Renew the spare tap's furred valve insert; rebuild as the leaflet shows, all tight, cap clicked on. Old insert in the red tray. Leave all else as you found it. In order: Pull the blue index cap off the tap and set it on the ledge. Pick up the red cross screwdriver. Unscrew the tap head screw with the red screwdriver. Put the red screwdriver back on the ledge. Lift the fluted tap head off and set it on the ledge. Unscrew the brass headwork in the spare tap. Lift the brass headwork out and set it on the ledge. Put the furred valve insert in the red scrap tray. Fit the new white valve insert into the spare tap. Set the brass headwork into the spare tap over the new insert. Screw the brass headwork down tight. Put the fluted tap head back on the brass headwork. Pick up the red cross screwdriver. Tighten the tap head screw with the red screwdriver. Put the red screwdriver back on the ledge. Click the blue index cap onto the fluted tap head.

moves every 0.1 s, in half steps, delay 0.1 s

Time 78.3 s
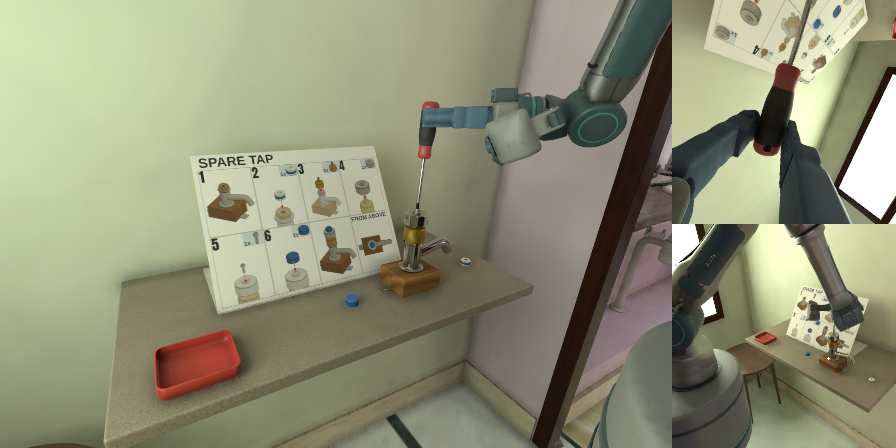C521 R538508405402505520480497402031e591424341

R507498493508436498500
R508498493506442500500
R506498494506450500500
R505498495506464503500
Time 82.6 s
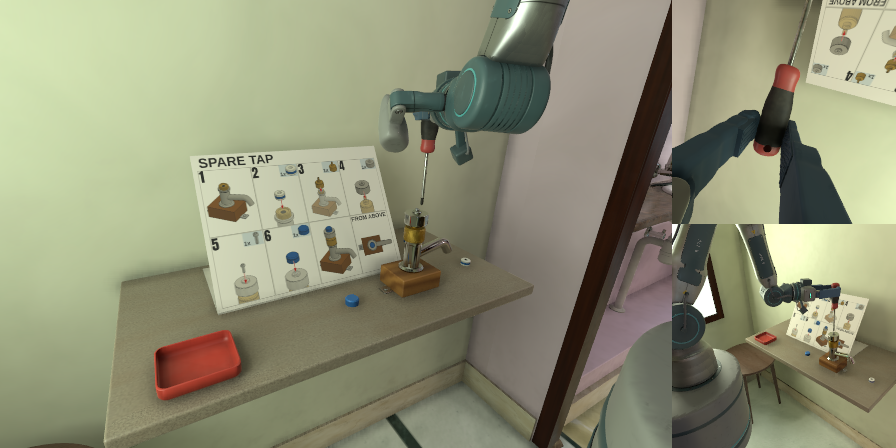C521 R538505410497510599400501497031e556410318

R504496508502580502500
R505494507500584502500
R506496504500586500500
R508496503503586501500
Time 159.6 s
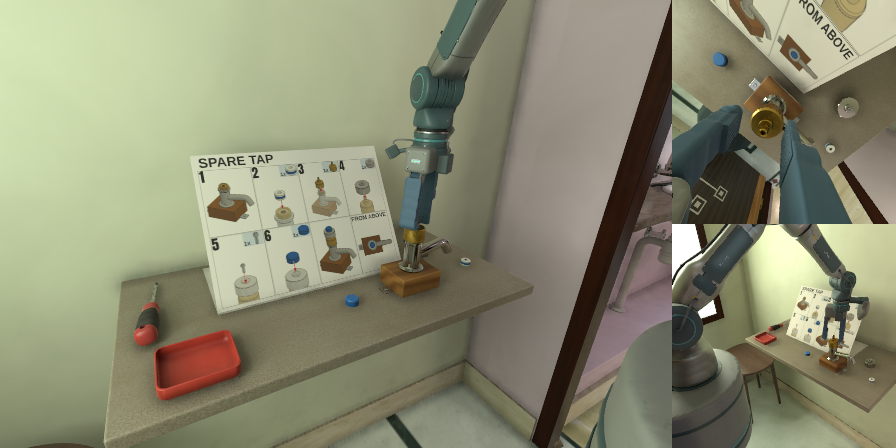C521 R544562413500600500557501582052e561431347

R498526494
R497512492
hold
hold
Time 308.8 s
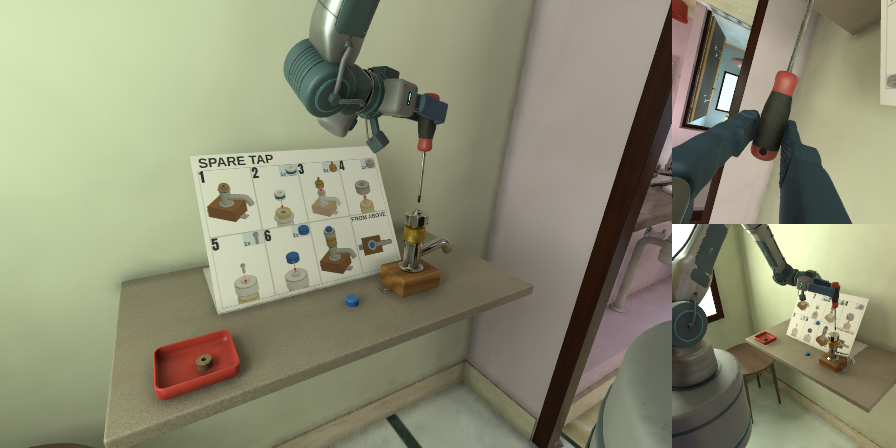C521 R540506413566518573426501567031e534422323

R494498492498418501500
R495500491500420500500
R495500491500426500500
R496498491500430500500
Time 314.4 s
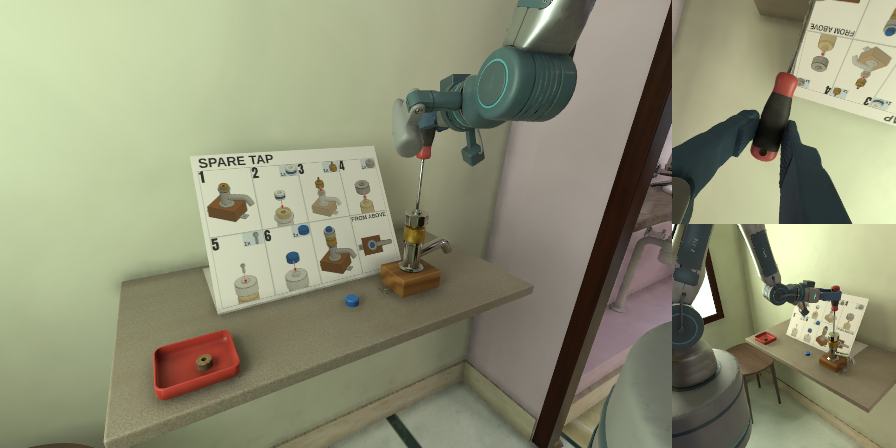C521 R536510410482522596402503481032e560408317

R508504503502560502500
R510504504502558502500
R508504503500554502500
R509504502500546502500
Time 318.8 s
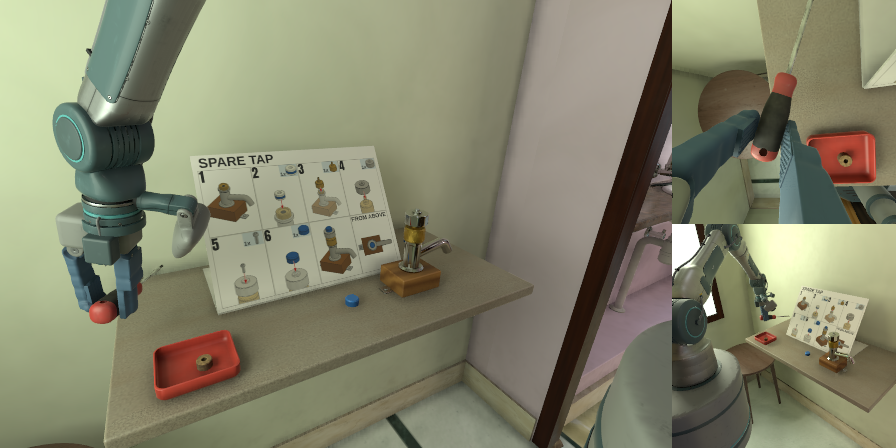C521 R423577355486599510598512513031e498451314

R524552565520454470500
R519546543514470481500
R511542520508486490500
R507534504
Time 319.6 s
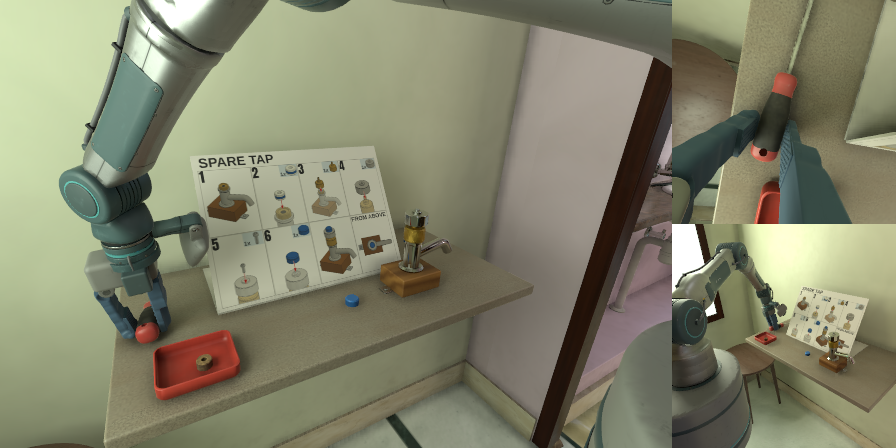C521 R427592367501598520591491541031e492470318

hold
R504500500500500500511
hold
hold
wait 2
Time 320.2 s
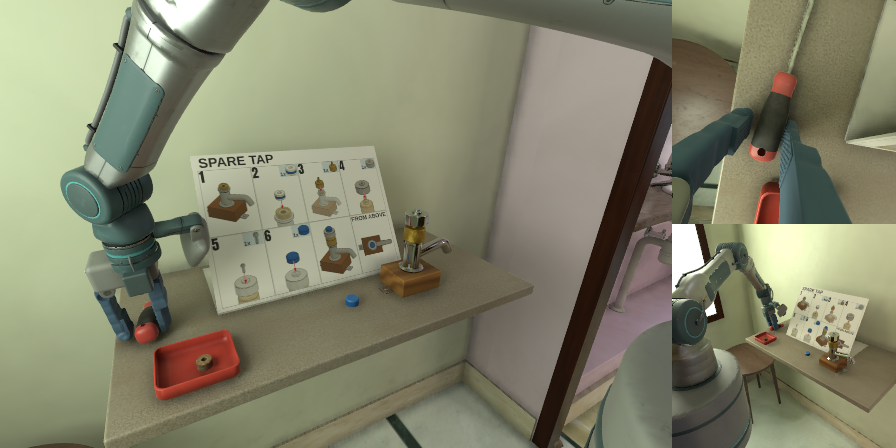C521 R427592367501598520591491541043e492470319

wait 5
R504496500
hold
R504496500
hold
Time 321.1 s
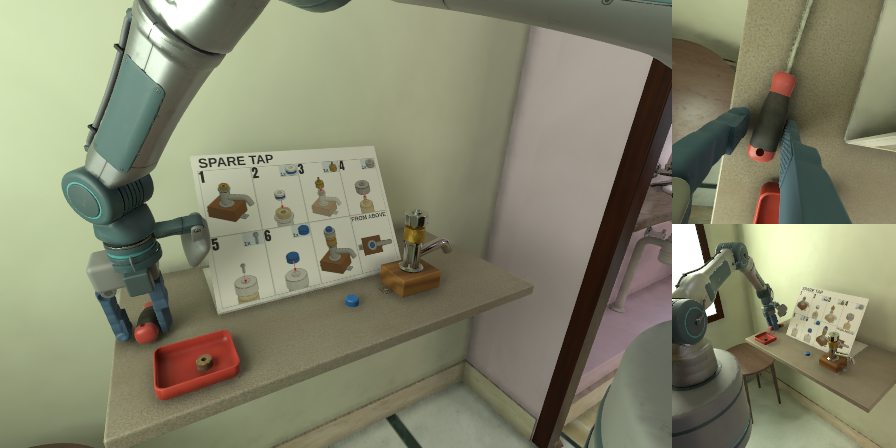C521 R427592367501598520591491541042e492470319

hold
R504484500
R508470502500500500493
R510446503
R519434503498502499500
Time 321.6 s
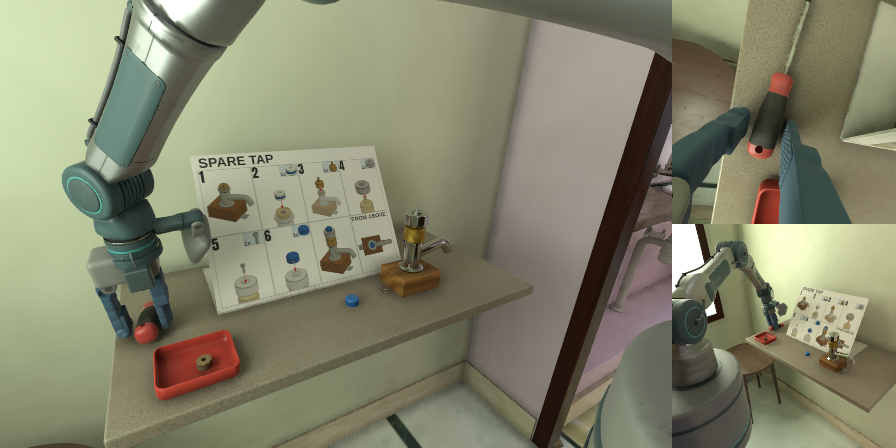C521 R428590367501598520591491541042e493468319

R547432509496510498500
R583446519496518495500
R607462527496522496500
R616476529494524495500
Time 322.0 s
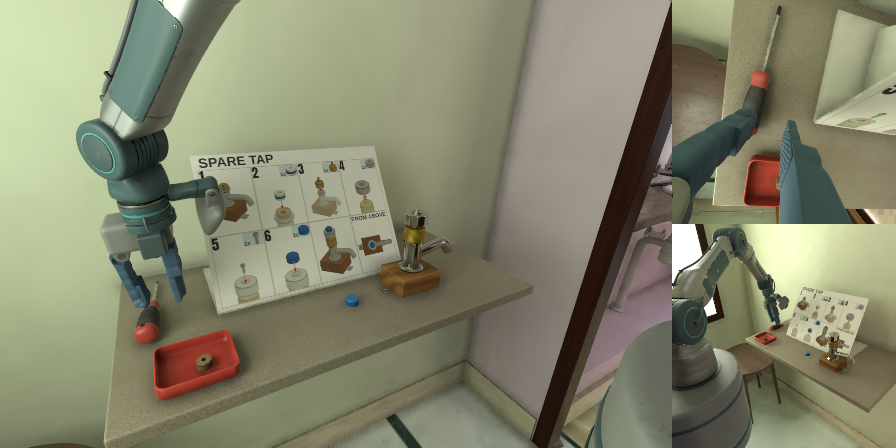C521 R437578370503598518593491535035e499455320

R622486529494524493500
R623492530494524494500
R623496529494526494500
R622500530493526494500
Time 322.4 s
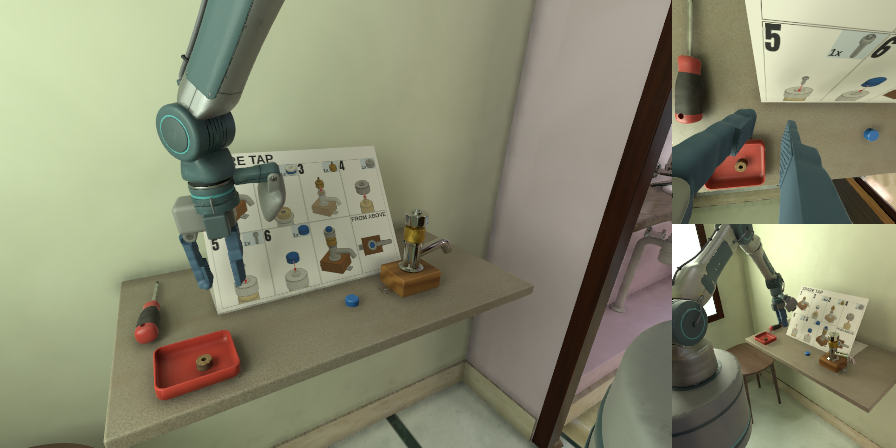C521 R461574376509599513597489520035e510445325

R623506528493526494500
R621510528493524495500
R621516527493524495500
R618522528492524495500
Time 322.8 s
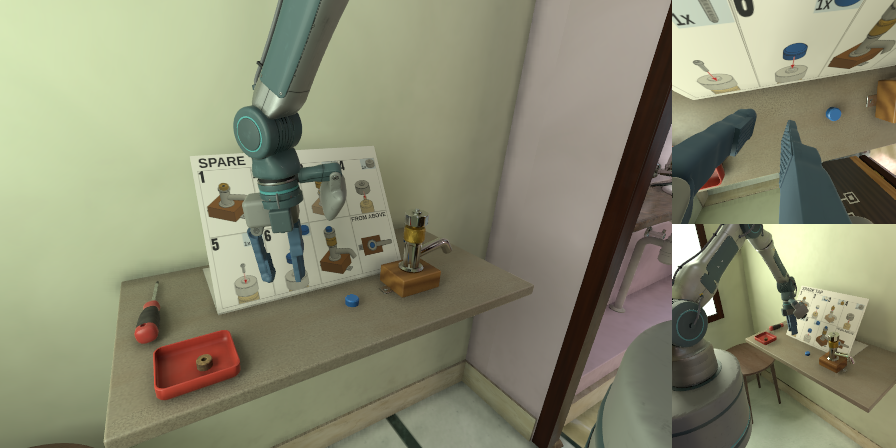C521 R486576382513599506599487502035e520440333

R613530525492522496500
R600536522494520496500
R570540515496514496500
R538536508498508498500
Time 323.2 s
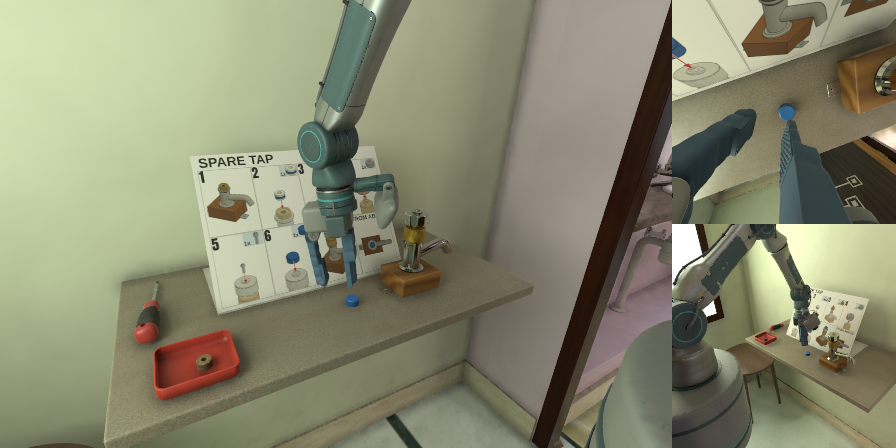C521 R509582387516599498598484487035e530442342

R514522503
hold
hold
hold
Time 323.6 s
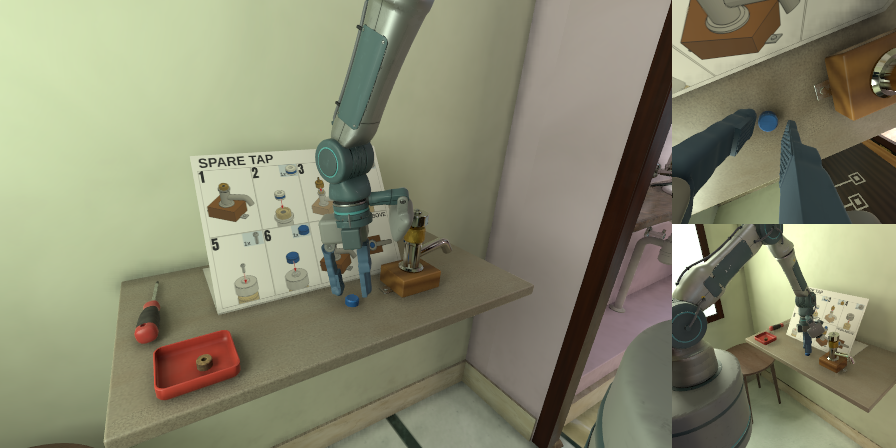C521 R514588388517599496597483484035e532446346

hold
hold
R500498498
hold
R500498498
R500498498
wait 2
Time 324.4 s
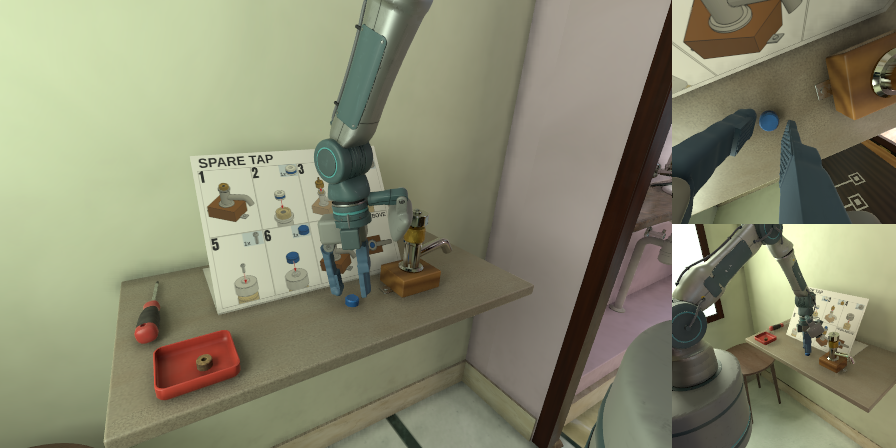C521 R514588388517599497597483484035e531446346

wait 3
R502506498
R502516498
R500522500
R498522500
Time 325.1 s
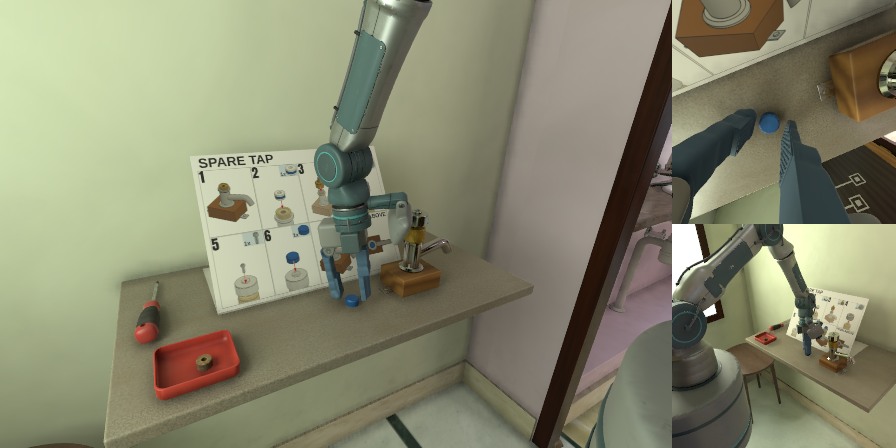C521 R514590388517599497597483484035e531447346

R498518498
R496508498
hold
R500500498500500498465
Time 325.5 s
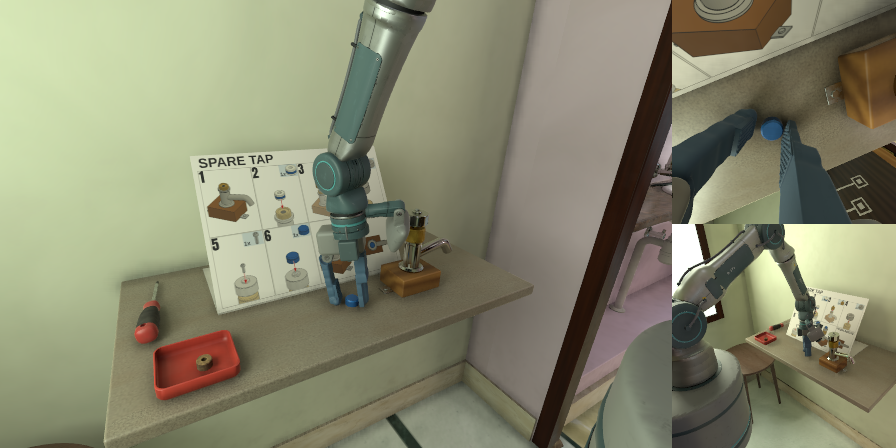C521 R513593388517599497597483484035e530450348

hold
hold
hold
hold
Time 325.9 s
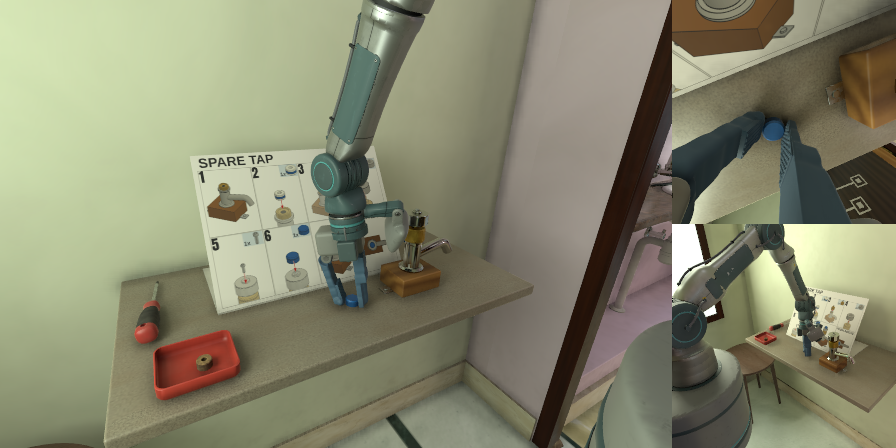C521 R513593388517598497597482484025e529450348

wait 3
R502484498
R506464496500504502500
R521432490502514502500
R541410484500526500500
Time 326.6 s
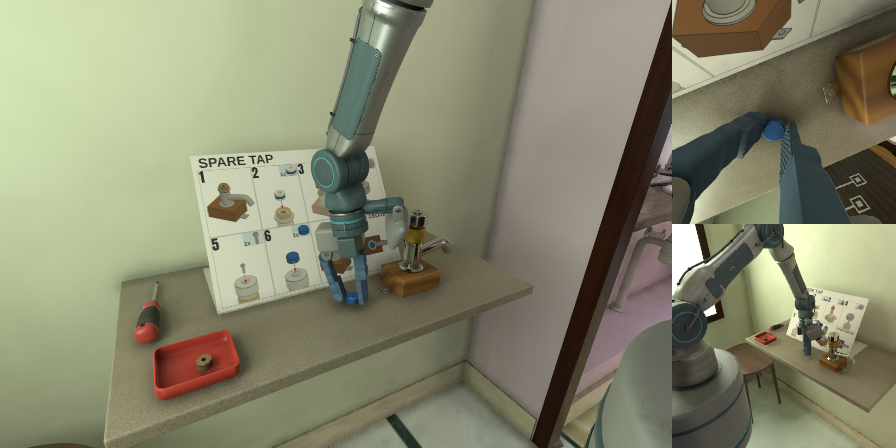C521 R513590388517598497597483483025e530448346

R559394485498538498500
R569390489498544498500
R574388506498542499500
R571390522497536499500
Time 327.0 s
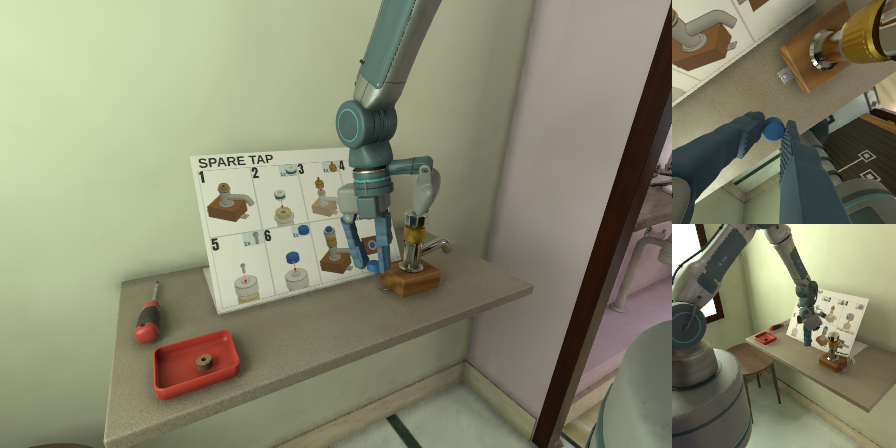C521 R524571386515599493590483460025e541431340

R564400546497524499500
R553414561
R538444559
R522472547
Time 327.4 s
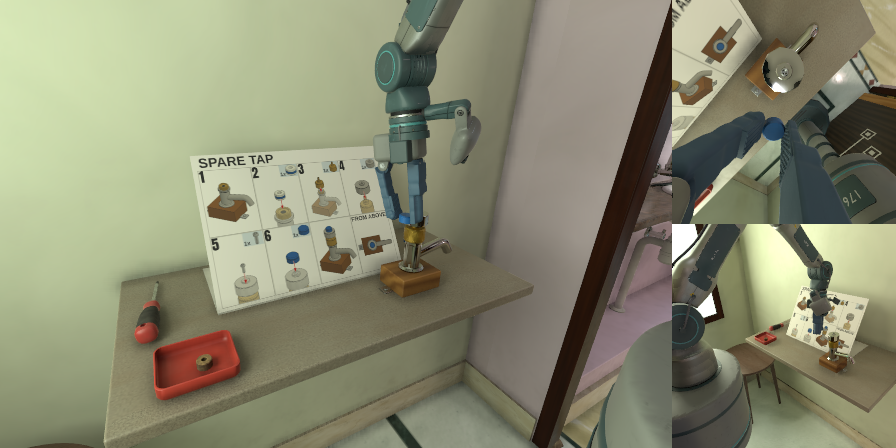C521 R537550394513599490581483444025e553422336

R510492526
hold
hold
hold
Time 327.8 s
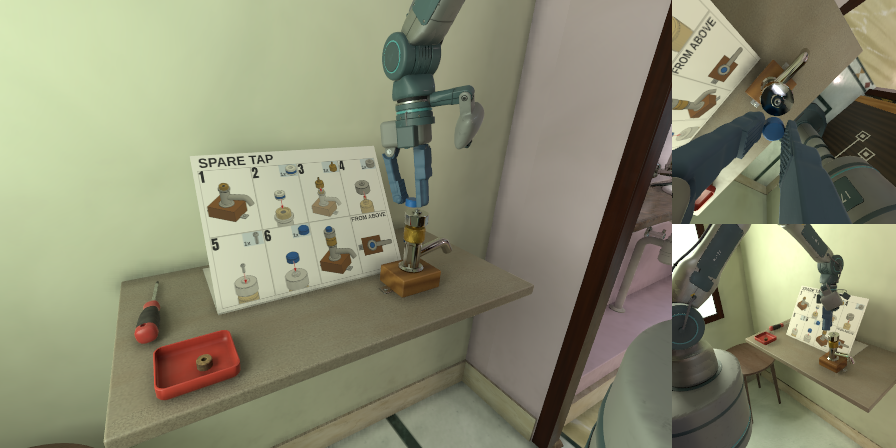C521 R540547400514598489581482445025e555424338

R499498498500502500500
hold
hold
hold
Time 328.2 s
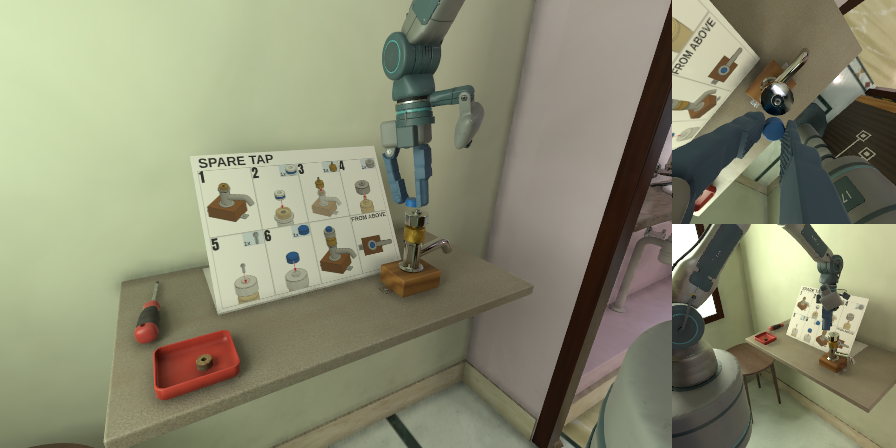C521 R540547400514598489581482444025e555424338

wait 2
R509500511
R517504522
R521508529
R519508526
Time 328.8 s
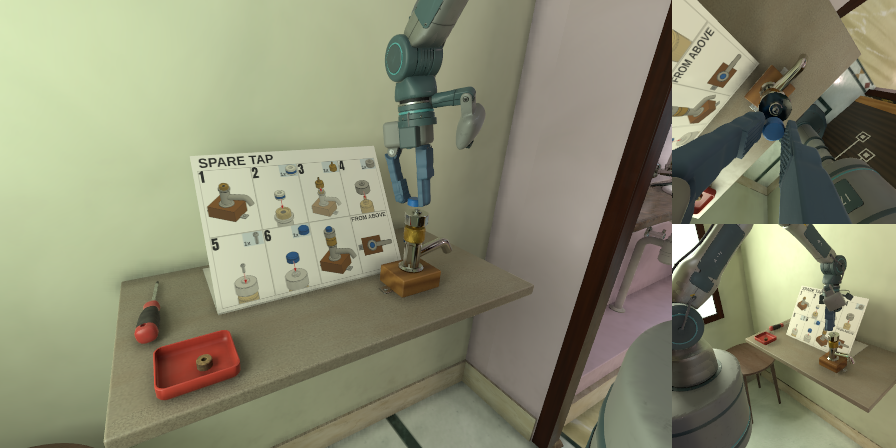C521 R542548404514598489581482444025e556425340

R511506515
R505508501
R501512497
R499514498
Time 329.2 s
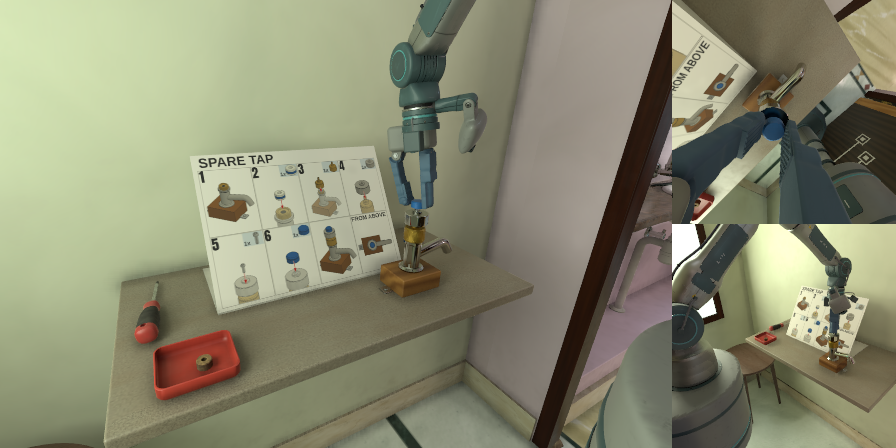C521 R544550407514598489581482444025e557428343

R499514498
R501510497
R501508497
R501510497
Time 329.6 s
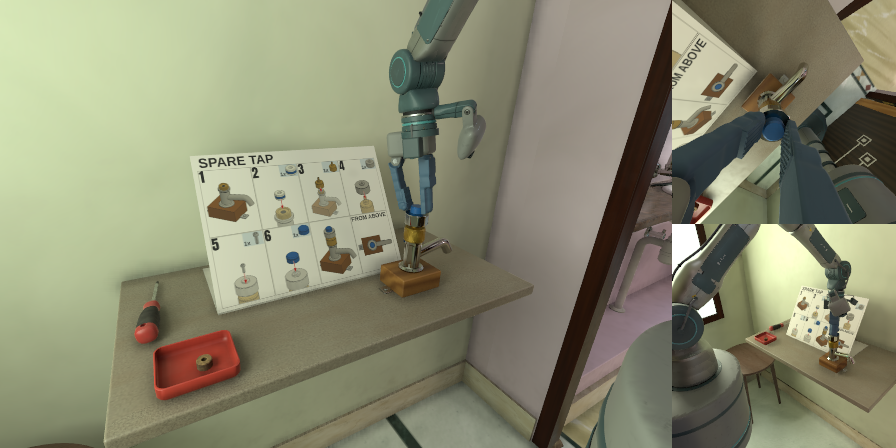C521 R544553407514598489581482444025e556429344

R501512497
hold
R499504498
R501500497
R501496497
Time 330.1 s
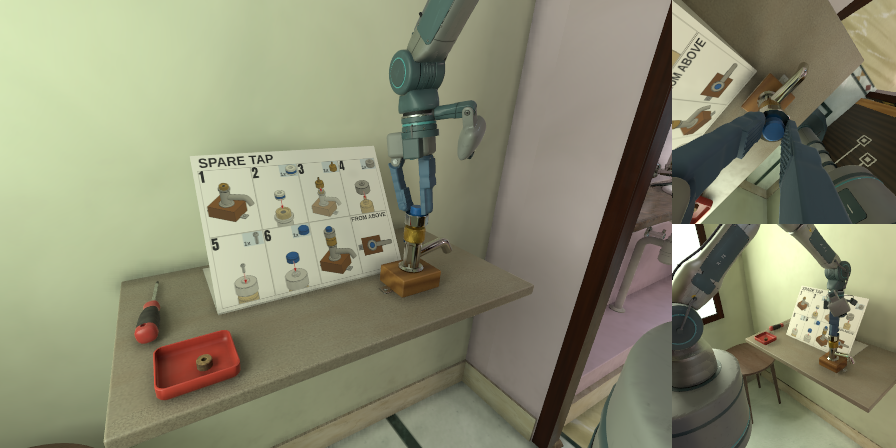C521 R544553406514598489581482444025e556429344

R501492497
hold
hold
R499492498501500502510
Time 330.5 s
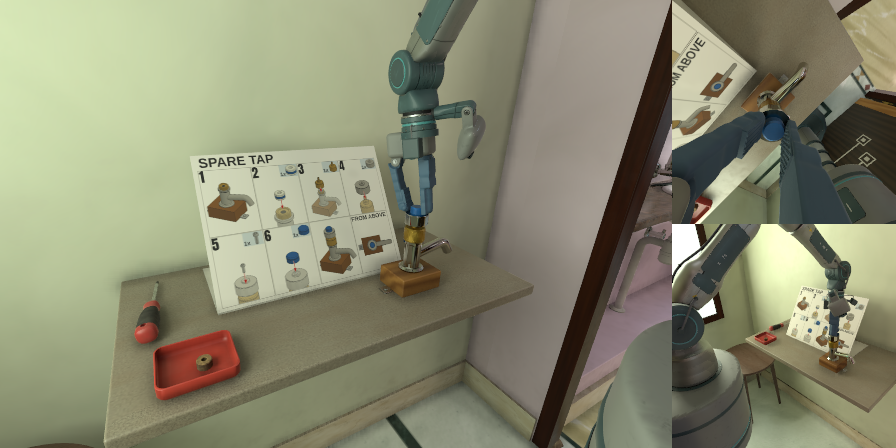C521 R544553406514598489581482444025e556429344

R499492498500500500509
hold
R499496498
hold
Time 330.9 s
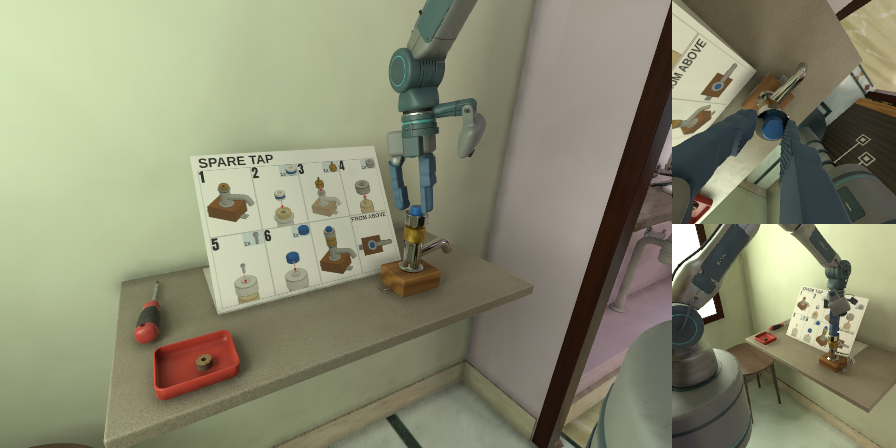C521 R544552406515598489581482444034e556429344

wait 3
R501484497501500502526
R503466494
R506432487
R511410475
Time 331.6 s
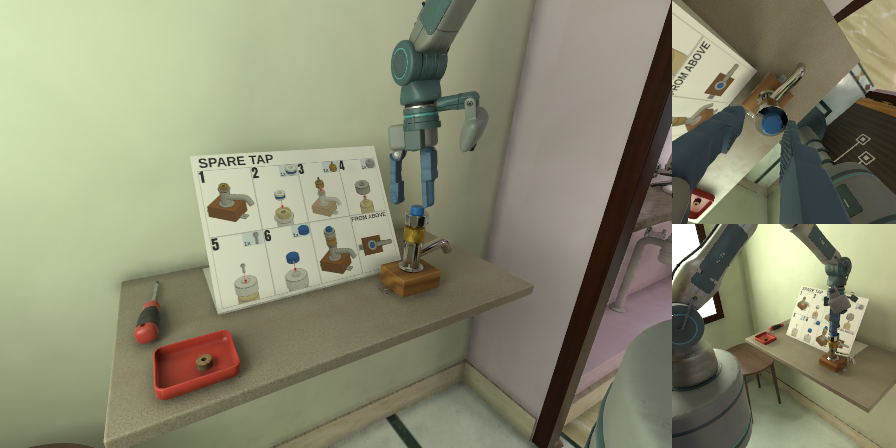C521 R544548406514598489581483444059e557427342

R523404452
R533418433
R533442433499500498500
R526462448
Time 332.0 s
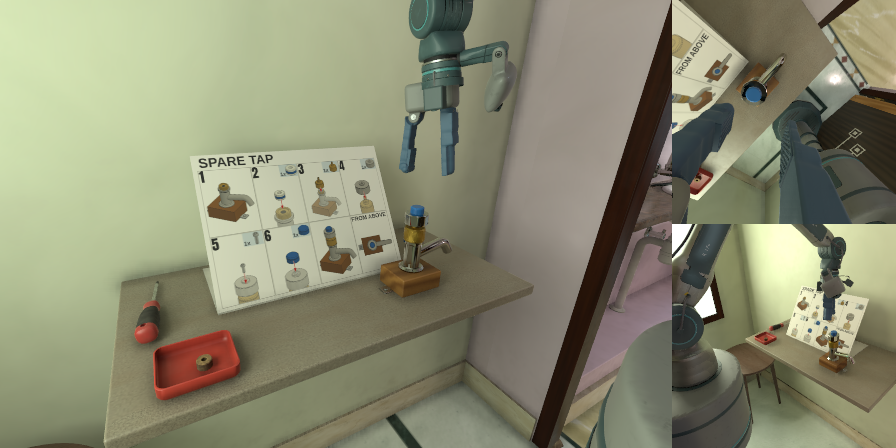C521 R550530396513599490581483444060e562415329

R512482472
R504494491
hold
R501498497
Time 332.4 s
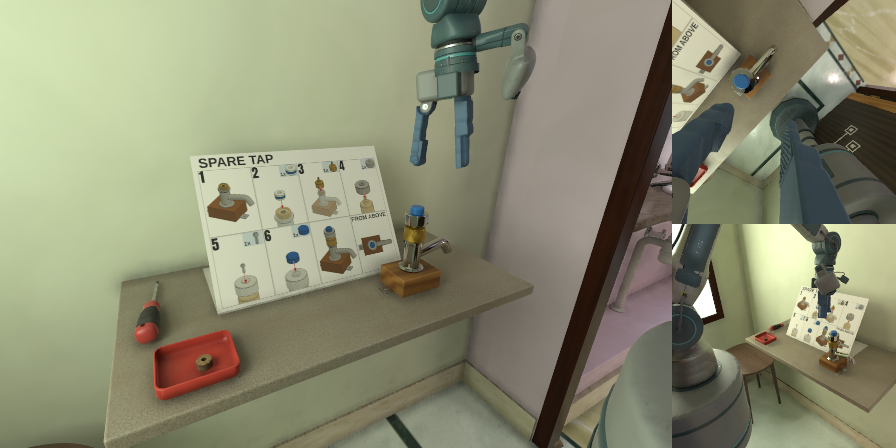C521 R552527391514598490581482444060e564410323

hold
hold
hold
R500496496
hold
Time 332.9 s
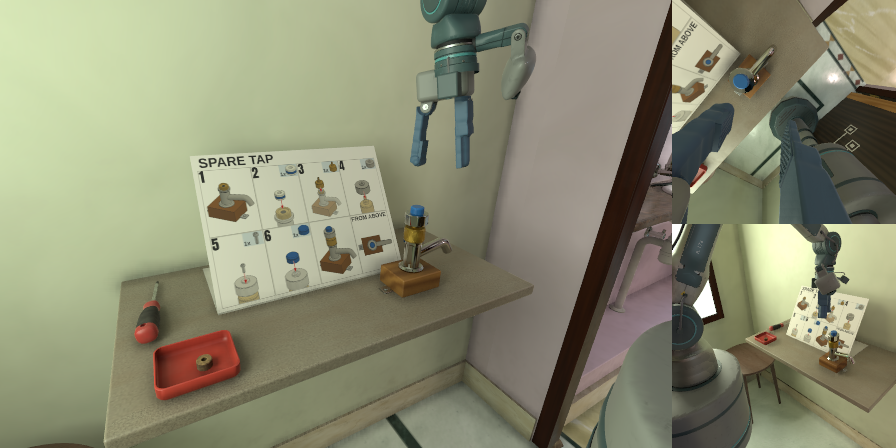C521 R552527391514598489581482444060e564410323

hold
hold
hold
hold
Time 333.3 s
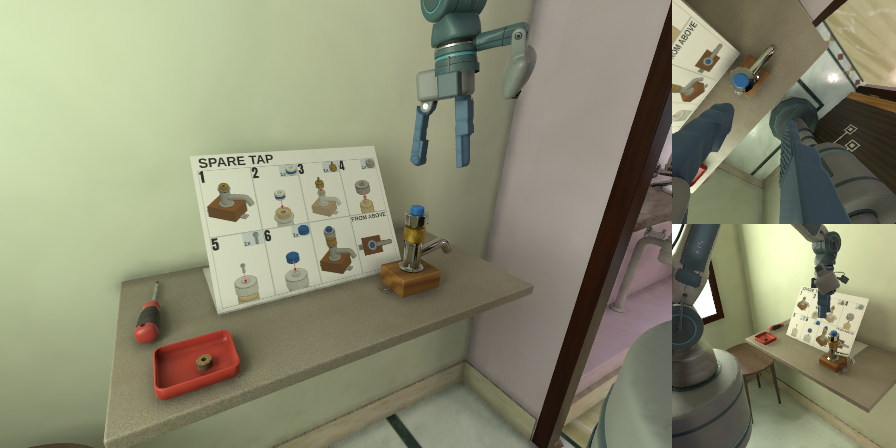C521 R552527391514598489581482444060e564410322

hold
hold
hold
hold
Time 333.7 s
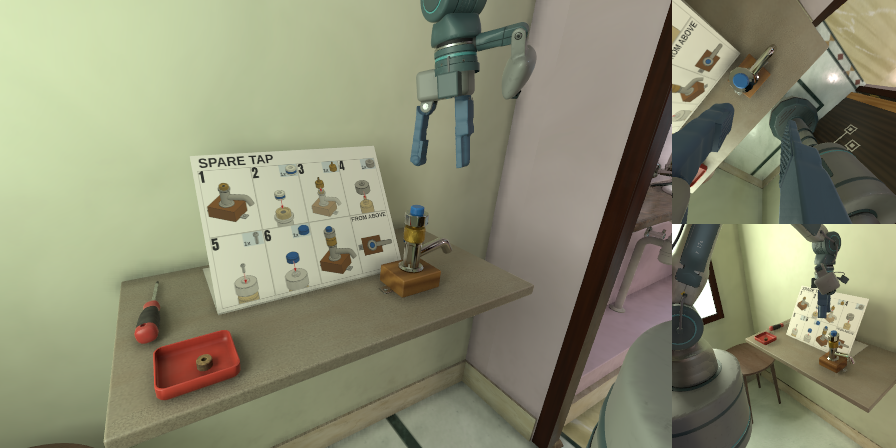C521 R552527391514598489581482444060e564410322

done
